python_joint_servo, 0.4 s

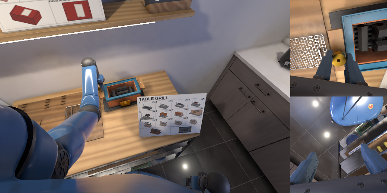R joints -1 -44 143 0 -99 1, 175 -214 988, 0 0 -100, 0 100 0, 94. L joints 26 38 66 0 -103 165, 590 463 1033, 0 -1 -100, 19 -98 1, 29. Torso joints 822. Base. Camera 101 18 1739, 57 14 -81, 24 -97 0
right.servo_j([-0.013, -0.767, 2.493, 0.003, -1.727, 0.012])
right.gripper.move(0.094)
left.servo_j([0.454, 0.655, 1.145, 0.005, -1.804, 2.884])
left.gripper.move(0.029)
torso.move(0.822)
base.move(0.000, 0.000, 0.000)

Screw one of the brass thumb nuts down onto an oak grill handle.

right.servo_j([-0.014, -0.767, 2.494, 0.003, -1.727, 0.014])
left.servo_j([0.455, 0.655, 1.135, 0.005, -1.794, 2.883])
left.gripper.move(0.018)
